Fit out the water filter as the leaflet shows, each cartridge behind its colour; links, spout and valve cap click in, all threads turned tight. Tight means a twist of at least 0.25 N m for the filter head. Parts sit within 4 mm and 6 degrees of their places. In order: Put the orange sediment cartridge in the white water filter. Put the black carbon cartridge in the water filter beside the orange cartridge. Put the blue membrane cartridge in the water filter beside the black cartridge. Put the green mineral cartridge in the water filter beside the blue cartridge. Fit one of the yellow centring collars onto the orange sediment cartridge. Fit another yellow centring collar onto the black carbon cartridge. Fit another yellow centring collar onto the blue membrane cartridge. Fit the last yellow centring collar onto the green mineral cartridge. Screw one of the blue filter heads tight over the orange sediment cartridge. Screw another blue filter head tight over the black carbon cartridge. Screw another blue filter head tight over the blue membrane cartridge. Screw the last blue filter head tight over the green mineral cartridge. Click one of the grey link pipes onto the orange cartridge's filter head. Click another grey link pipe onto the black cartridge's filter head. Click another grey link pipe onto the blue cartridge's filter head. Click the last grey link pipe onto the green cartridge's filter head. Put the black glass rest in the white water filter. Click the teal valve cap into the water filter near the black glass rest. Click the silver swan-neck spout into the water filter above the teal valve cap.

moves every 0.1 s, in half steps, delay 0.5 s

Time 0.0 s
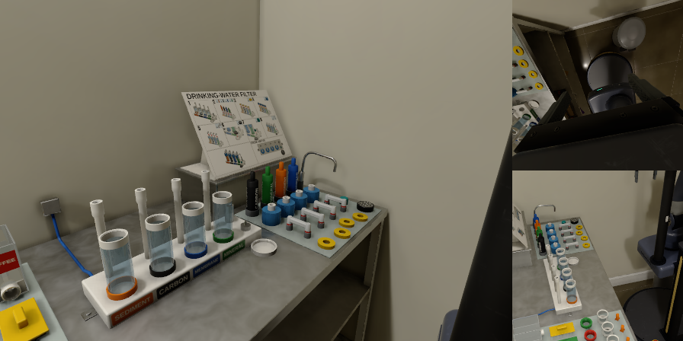C518 R636520364500600501579501438110e596455290

hold
B501501504
B503502514
R500500500 B506504527
B509507539
B512509550
B514511560
B516512567
B517513572
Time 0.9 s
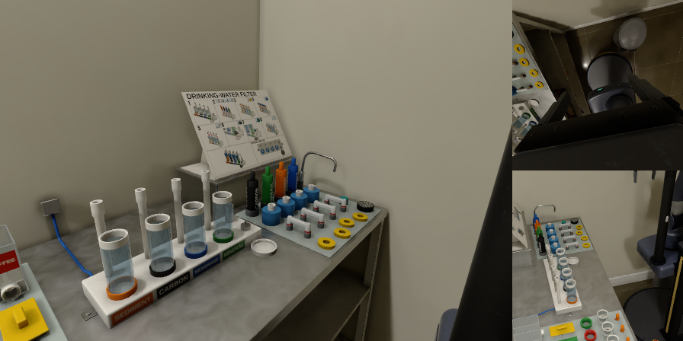C518 R633520368499600501581501442110e596455292

B516514574
B516514572
B516513570
B514511563
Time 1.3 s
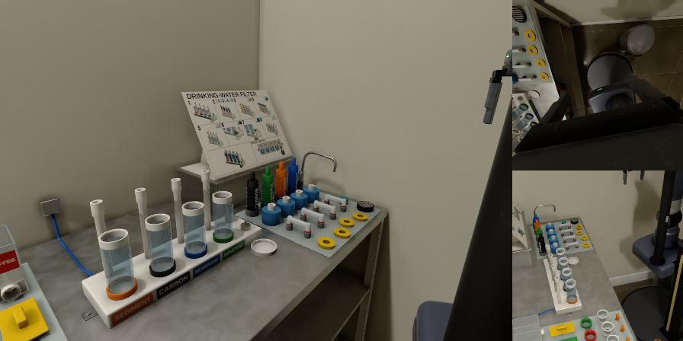C518 R620520379499600501589501455110e595455298

B512510556
B510508546
B508506533
B505503521
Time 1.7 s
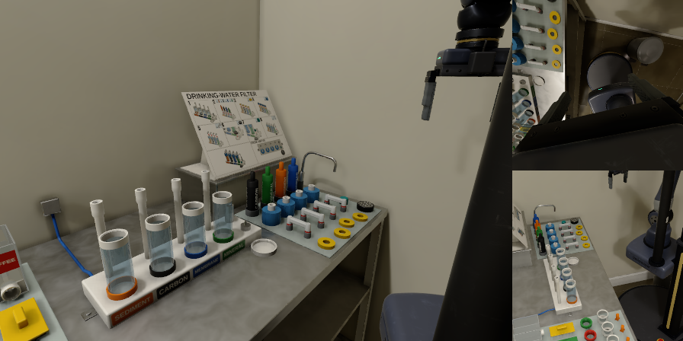C518 R595520394499600500598501478110e591455310

B502501509
B502499508
B504496519
B508493534
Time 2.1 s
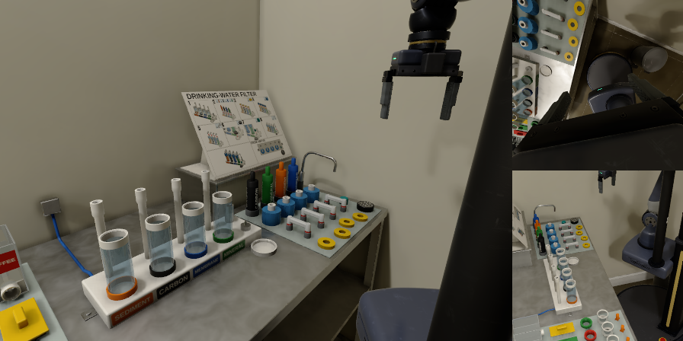C518 R581521399499600500600501491110e588455315

B511491546
B513490555
B515489563
B516488569
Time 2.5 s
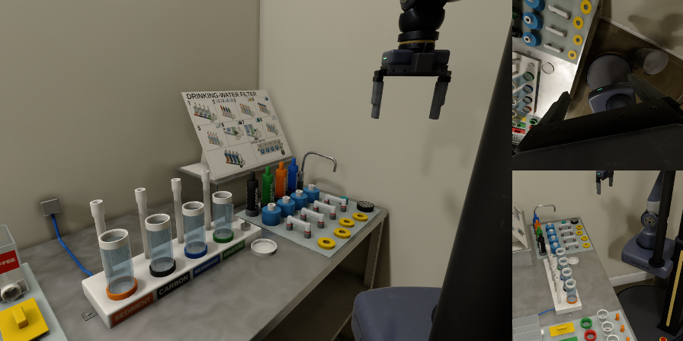C518 R577520400499600500600501496110e587455317

B517487572
B517487573
B516487570
B515488566
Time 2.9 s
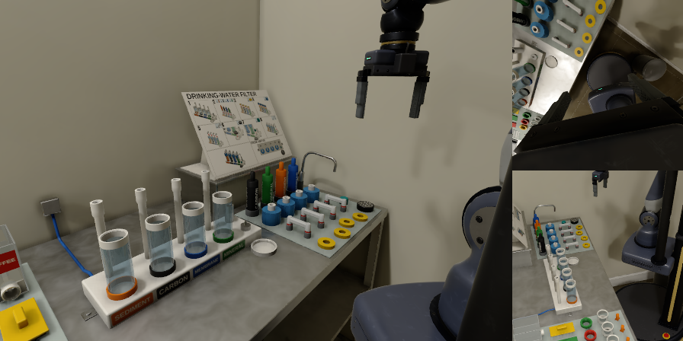C518 R567520403499600500599501513110e591455323

B513490559
B511491550
B509493538
B506495526
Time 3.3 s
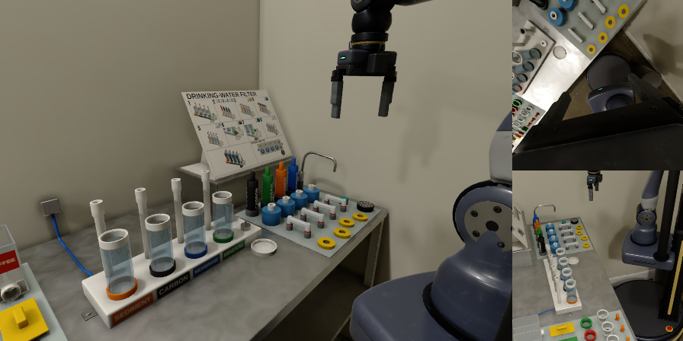C518 R552520404499600500594501535110e595455331

B503498513
hold
hold
hold
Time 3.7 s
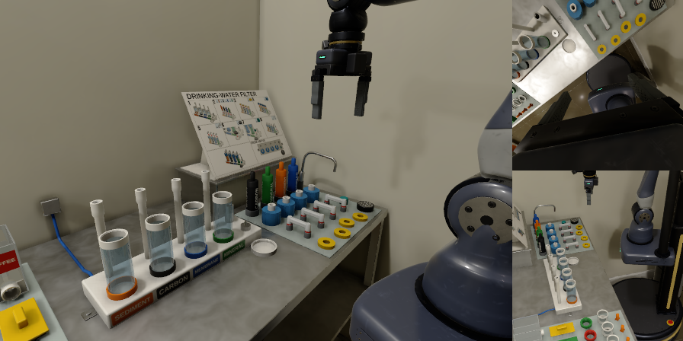C518 R543520403499600500588501548110e595455336

R497498518
R493500538500498500500
R487518565500496500500
R483534590500492500460
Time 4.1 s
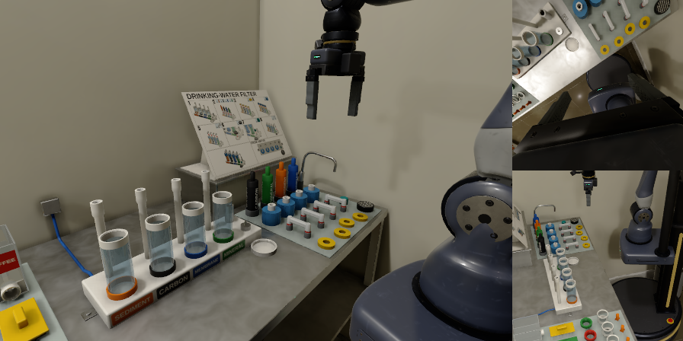C518 R541520402499600500586501551110e595455338

R478546602500490500460
R478550606500490500460
R478552606502488499460
R478554606503488501460
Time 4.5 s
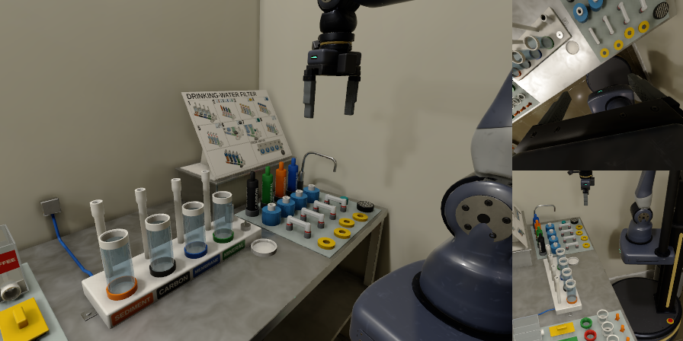C518 R540521408499600500585501552110e593454341

R480554605503488501460
R478554608502488499465
R477552604502488499500
R478554606501486502500
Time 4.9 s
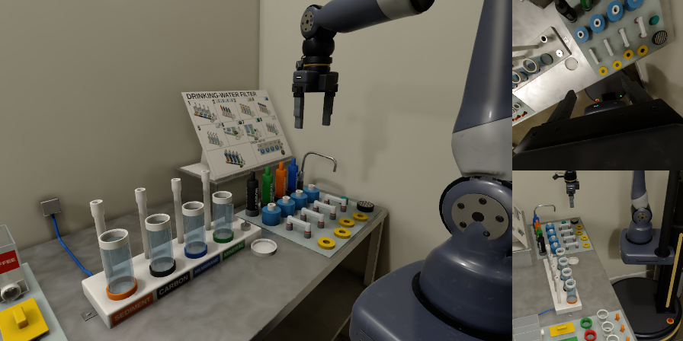C518 R535531431500600499582501558082e581455358

R479554604501488502500
R479556604503490501500
R481554590502490499500
R484548575502492499500
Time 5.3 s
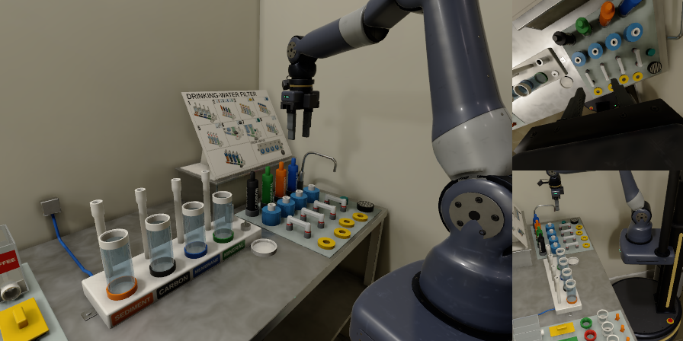C518 R530543454500600500576500565046e571463380

R489540552
R495528529503498501500
R497514511
hold
